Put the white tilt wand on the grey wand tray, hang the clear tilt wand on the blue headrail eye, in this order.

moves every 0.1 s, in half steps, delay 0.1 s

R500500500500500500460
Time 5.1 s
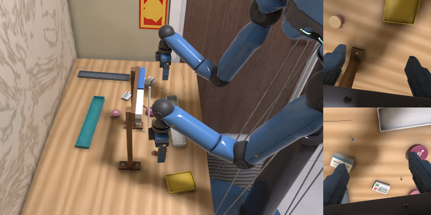C544 R515744560500600500513500401094e576710515 L510744435500600500514500401094e581707406

R499496482500502507460
R495490455499504519460
R492484433499504526466
R490480423501504530500
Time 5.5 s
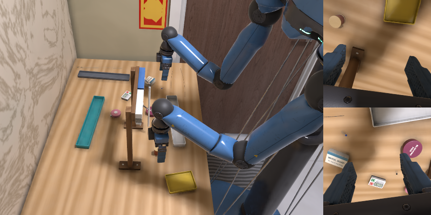C544 R514742554491600500511501401063e580711512 L510744435500600500514500401094e581707406

R488480419501506534500
R486482420501506534500
R487482422500504532500
R488480419498504533500
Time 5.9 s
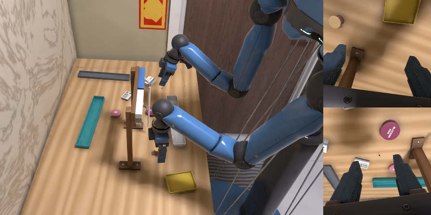C544 R511737534464593503506505400050e598713500 L510744435500600500514500401094e581707406

R491480420498506533500
R495478420498506533500
R499476422499504535500
R503476425499504535500
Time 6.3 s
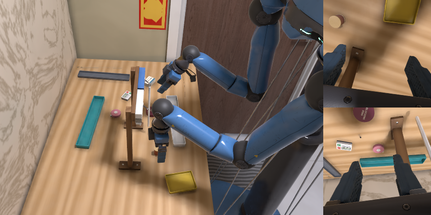C544 R509732516442581504500506400050e617711495 L510744435500600500514500401094e581707406

R507476429497502534500
R511474436497502534500
R514474441497502534500
R515472443494500534500
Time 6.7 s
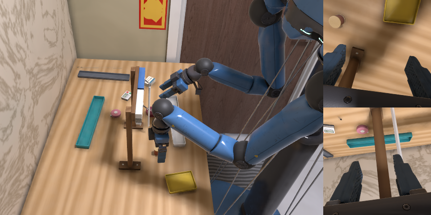C544 R512727502423564505497503400050e635705501 L510744435500600500514500401094e581707406

R512476454495498528500
R510482469497498523500
R504490484498498513500
R500496493499498505500
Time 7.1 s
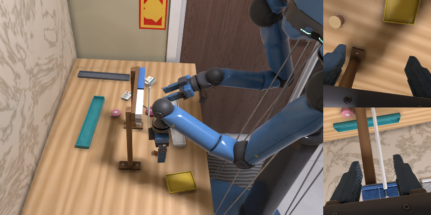C544 R514723494414551502498500400050e642701510 L510744435500600500514500401094e581707406

hold
hold
R497502499500500500486
R479510500
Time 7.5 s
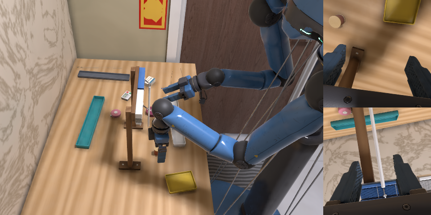C544 R513723494413550502498500400050e642701510 L510744435500600500514500401094e581707406

R459520501
R447526500499498498500
R449526499
R459514501
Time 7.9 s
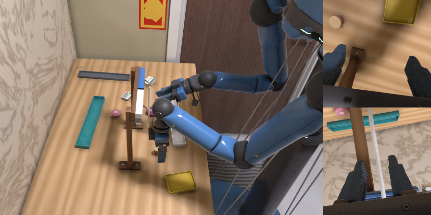C544 R503728494414550501499499400036e633706505 L510744435500600500514500401094e581707406

R470502501
R484498500
R493498500
R497500499
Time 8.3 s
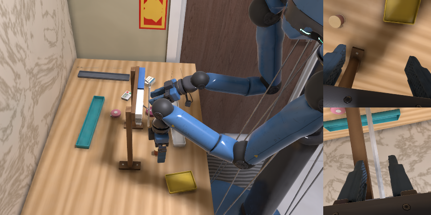C544 R499728494414550501499499400036e629708504 L510744435500600500514500401094e581707406

hold
hold
hold
R500500500500500500464
hold
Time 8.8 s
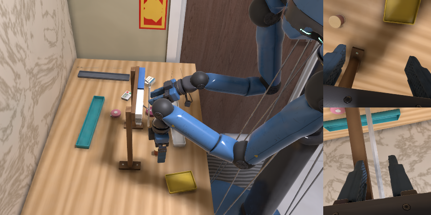C544 R499729494414550501499499400036e628708504 L510744435500600500514500401094e581707406

hold
hold
hold
hold
hold
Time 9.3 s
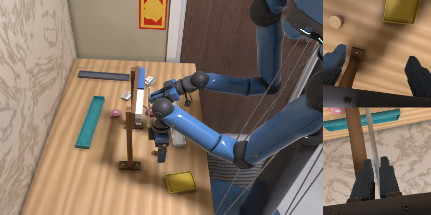C544 R499728494414550501499499400008e628708504 L510744435500600500514500401094e581707406

hold
R502498499
R502496499
R502494499
R501494502
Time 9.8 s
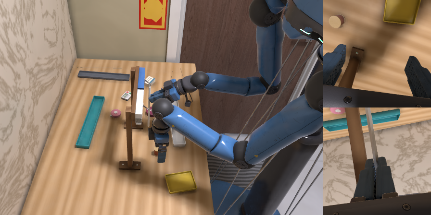C544 R499728494414550501499499400007e628708504 L510744435500600500514500401094e581707406

R501494502
R502494499
R502494499
R504494500
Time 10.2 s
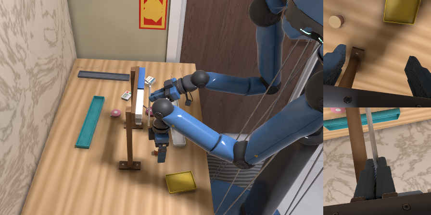C544 R499727494414550501499499400007e628708504 L510744435500600500514500401094e581707406

R507492500
R512492500
R519494501
R531494498
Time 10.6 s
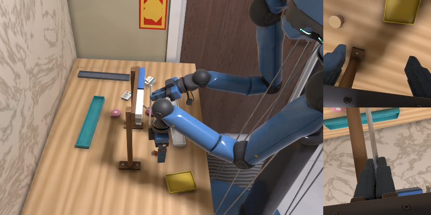C544 R500726494414550501499499400007e630707504 L510744435500600500514500401094e581707406

R543496498
R555498499
R547498501
R523498500
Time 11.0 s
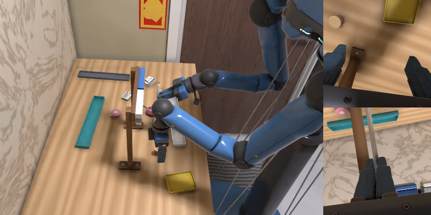C544 R511725494414551501499499400007e641702508 L510744435500600500514500401094e581707406

hold
hold
hold
hold
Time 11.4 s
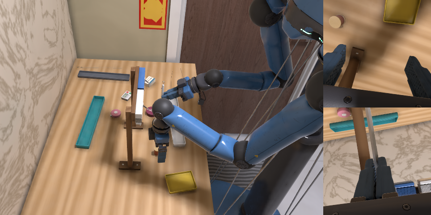C544 R512725494414550501499499400007e641702508 L510744435500600500514500401094e581707406

R496494516497510502500 L504496500506496499500
R489486534490522503500 L506492499512492497500
R486480543486530504500 L506490499517488497500
R484478548483534503500 L506488499520488498500
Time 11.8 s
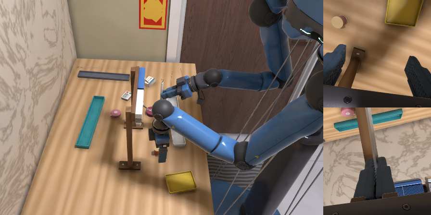C544 R511723497413549506491496400007e641702507 L511743435501600505517504401094e582707405

R483478551483534503500 L508488498520488498500
R483476551484534505500 L509486499520488495500
R485476550484534505500 L509482499520488495500
R486476552482534506500 L509482499519488496500
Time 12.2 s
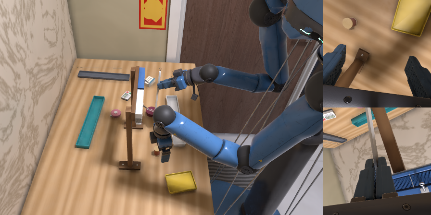C544 R507718510416549523464481409007e634706503 L513740435502598522527520406094e584709401

R486476552482534506500 L509482499519486496500
R485478550481532504500 L509480499519486496500
R485480550481532504500 L510478497519488496500
R487480549481532504500 L510476497519488496500
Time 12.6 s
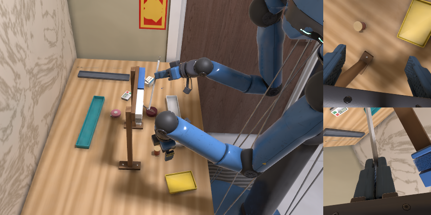C544 R504713521422550536444467424007e625709500 L515735435502593536537532413094e587710398

R486482547480530505500 L510474497520488495500
R485482546478530506500 L511474496520488495500
R486484543477530504500 L511474496519488493500
R484484544477530504500 L511470496519488493500
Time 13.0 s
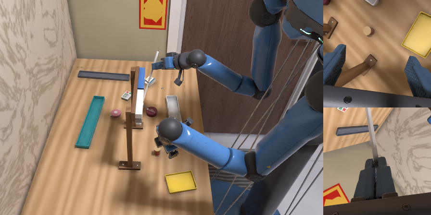C544 R501709531429554545430454446007e613712498 L517730434501587549546543423094e589711396

R481486543478528506500 L510468494519488496500
R479486540476528507500 L512468493519488496500
R478486538473528506500 L514468492519488493500
R477486536473526506500 L514468492519488493500
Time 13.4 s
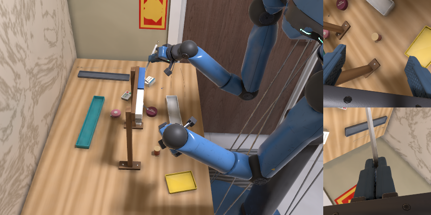C544 R497707540436559549424444468007e602713499 L519723432499580560554551433094e592711394

R474486536473526506500 L513464490519488493500
R472486535473526506500 L513464490519488493500
R469486534473524506500 L514464488519488493500
R467484535473524506500 L514462488519488493500
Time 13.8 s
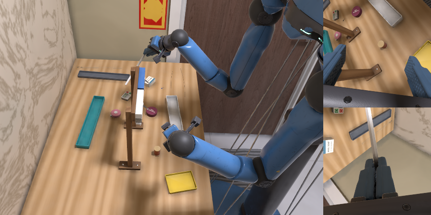C544 R491704548443566548423436496007e587713503 L522716430497570571562557447094e595712392

R466482533473524506500 L514462488519488493500
R463480533473524509500 L515462487519488493500
R461478532473524509500 L517460486519488493500
R460478530472524507500 L516458484519488493500
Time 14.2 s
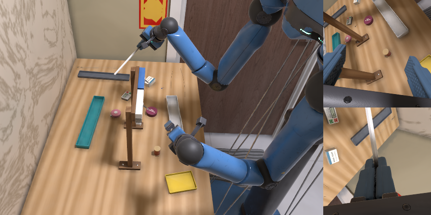C544 R484700555448573544428434524007e572709509 L525707427493559580570561462094e598712391

R460478530472524507500 L516460484519490493500
R459476528473524506500 L516460484519490493500
R459476528473524506500 L515460482519488493500
R458474527472524507500 L515460482519488493500
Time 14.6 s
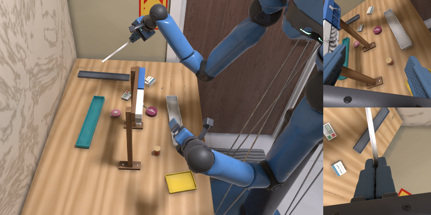C544 R473695563452580536440440553007e554700519 L529697423487546588576561479094e602713390

R458472527472524507500 L517460481519490493500
R458472527473524506500 L516458479519490493500
R458474527473524506500 L516458479519490493500
R458474527473524506500 L516460479517490493500
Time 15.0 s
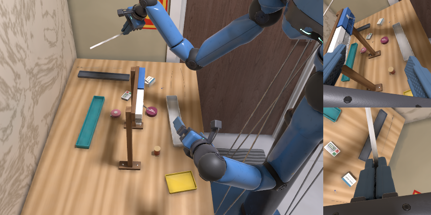C544 R465690568454584529453450572007e546693525 L532689419482535592580560493094e604713390

R458472524473526506500 L516460479517490493500
R460472523473526506500 L516458479519490493500
R460474523474524508500 L516458479519490493500
R459476521474524508500 L517458477519488493500
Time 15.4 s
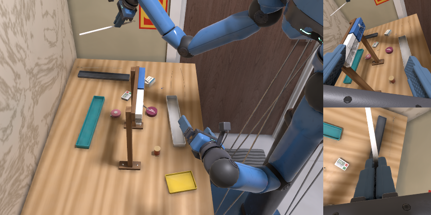C544 R454683575455587518473467590007e536680534 L536679414475522594583555509094e607713390

R460476523473526506500 L517458477519488493500
R463476524472526507500 L517458477519490493500
R464478525473524509500 L516458475519490493500
R466480524475524510500 L514460476519490493500
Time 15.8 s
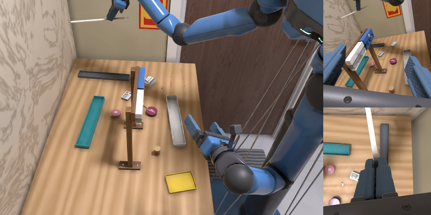C544 R446679580453588509493486599007e530669541 L539670408468510594585548524094e609713391

R474484519481518507500 L512466481516492495500
R485490513487512505500 L509476488511496498500
R492494507493506504500 L505488493506498499500
hold
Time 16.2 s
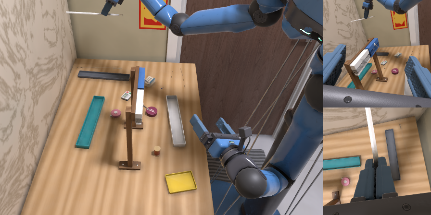C544 R441676584450587503505500600007e529663544 L542663405463502593584542533094e610713391

L500500500
hold
hold
R500504500 L500504500
R500510500e500510500 L500510500e500510500
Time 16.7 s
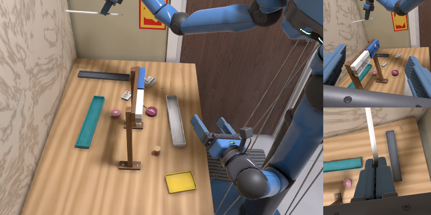C544 R440676584450586503505500600007e529663544 L542663404463501593585542533094e610713391

R502516499e500520500 L500516500e499520498
R500522500e500526500 L500522500e499526498
R500530500e500530500 L500530500e500532500
R500536500e500538500 L500538500e500538500
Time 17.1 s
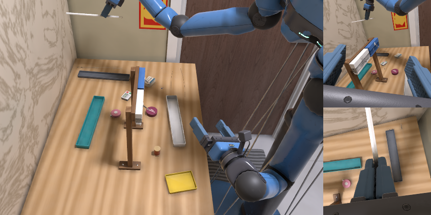C544 R440680584450586503505500600007e529669544 L542668405463501593585542533094e610719391

R500542500e500542500 L502542499e501542502
R500548500e502544499 L502548499e505542504
R502550499e503546498 L500550500e506540506
R502544499e502542499 L500544500e504540502
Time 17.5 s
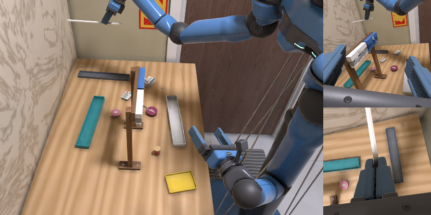C544 R440691584450586503505500600007e529679544 L542678404463501593585542533094e611728392

R500538500e500538500 L500538500e500540500
R500536500e498538501 L500538500e500540500
R500536500e500538500 L500538500e500540500
R500536500e500538500 L502536499e499540498
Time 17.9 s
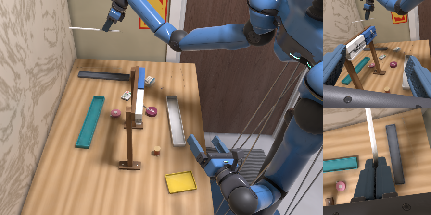C544 R440700584450586503505500600007e529687544 L542687405463501593585542533094e611737392

R501538502e500540500 L502538499e500540500
R501538502e500540500 L500538500e500540500
R500540500e500540500 L500540500e501540502
R500538500e500540500 L500540500e500540500
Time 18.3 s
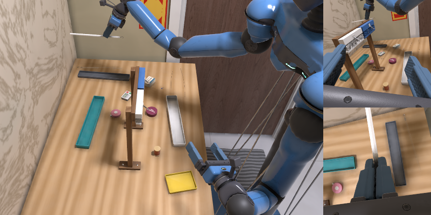C544 R440708584450586503505500600007e529696544 L542696404463501593585542533094e611745392

R502538499e500540500 L500538500e500540500
R502536499e500538500 L500536500e500540500
R500538500e500538500 L502538499e500540500
R500540500e500540500 L502542499e501540502
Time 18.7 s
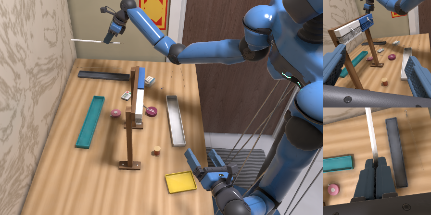C544 R440716584450586503505500600007e529703544 L542704404463501593585542533094e611752392

R500540500e500540500 L500540500e501540502
R500538500e500540500 L500538500e500540500
R500538500e500540500 L500538500e499540498
R502536499e500540500 L500538500e499540498
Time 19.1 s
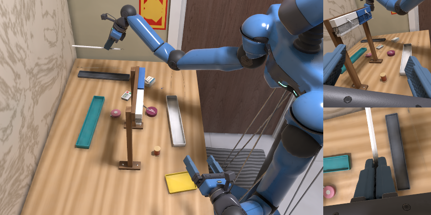C544 R440725584450586503505500600007e529712544 L542713404463501593585542533094e611761392

R502540499e500540500 L500540500e501540502
R500540500e500540500 L502538499e501540502
R500538500e500538500 L502536499e500540500
R500534500e498538501 L500536500e499540498
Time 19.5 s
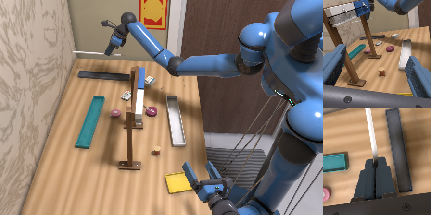C544 R440734584450586503505500600007e529720544 L542721404463501593585542534094e611770392

R500536500e500538500 L500538500e500540500
R500540500e500540500 L500540500e501540502
R500540500e500540500 L500540500e501540502
R500538500e500540500 L500538500e500540500
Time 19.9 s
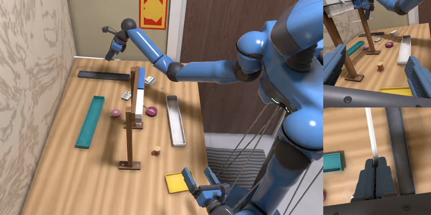C544 R440744584450586503505500600007e529731544 L542731404463501593584542533094e611781392

R500538500e500540500 L500540500e500540500
R502540499e500542500 L500540500e501540502
R502538499e500540500 L500538500e500540500
R500538500e500540500 L502538499e500540500
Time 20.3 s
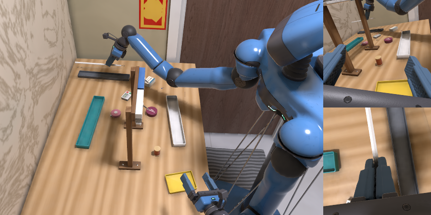C544 R440753584450586503505500600007e529740544 L542740404463501593585542533094e611789392

R500536500e498538501 L502538499e500540500
R500538500e500538500 L500538500e500540500
R500536500e500538500 L500536500e499540498
R500530500e498536501 L500530500e495540496
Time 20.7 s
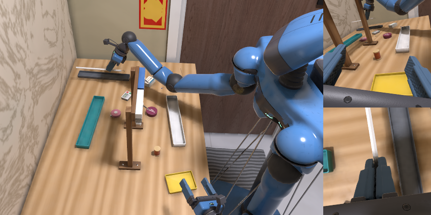C544 R440760584450586503505500600007e529747544 L542748404463501593585542533094e611796392

R500522500e497528502 L500522500e494534494
R502516499e498520501 L500516500e496522498
R502510499e500510500 L502510499e500510500
hold
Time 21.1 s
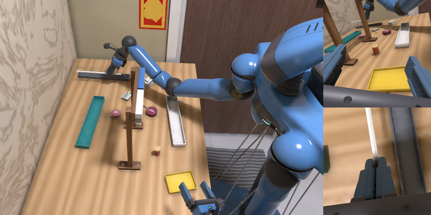C544 R440765584450586503505500600007e529753544 L541753404463501593585542533094e609803391

hold
hold
R503514533
R503528565
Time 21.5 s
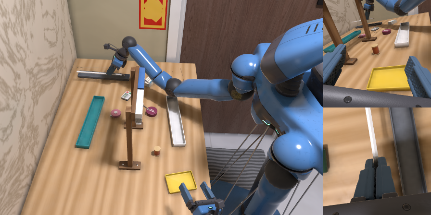C544 R440767586450587503505500600007e529752545 L542753404463501593585542533094e610803391

R503534574498502501500
R505536564
R502536540501500502500 L500500500
R501536518
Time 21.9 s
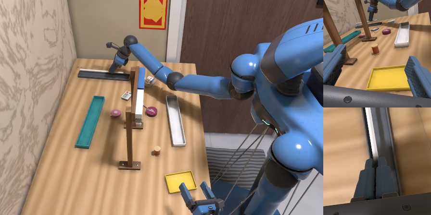C544 R441774599450586502506501600007e531748551 L542753404463501593585542533094e610803391

R500536504
R500532500
R500524500
R500516500
